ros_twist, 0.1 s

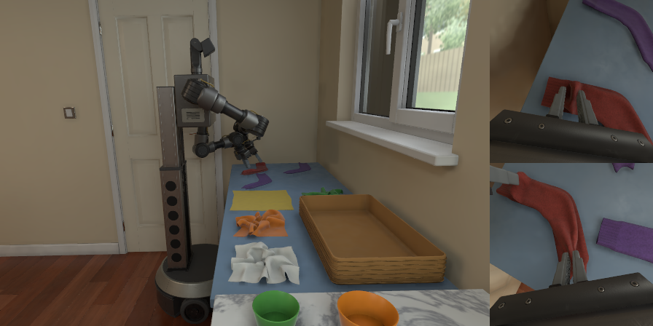R 329 117 852, 34 26 -90, 62 -79 0, 7. L 421 318 845, 57 6 -82, 10 -100 0, 22. Base. Camera 303 -1753 1299, 0 98 -22, 100 -1 -2

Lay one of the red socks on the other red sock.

right_twist: {linear: {x: 0.000, y: 0.002, z: -0.045}, angular: {x: 0.00, y: 0.00, z: 0.00}}
right_gripper: {position: 0.008}
left_twist: {linear: {x: 0.002, y: -0.002, z: -0.040}, angular: {x: 0.00, y: 0.00, z: 0.00}}
left_gripper: {position: 0.022}
cmd_vel: {linear: {x: 0.000, y: 0.000}, angular: {z: 0.00}}
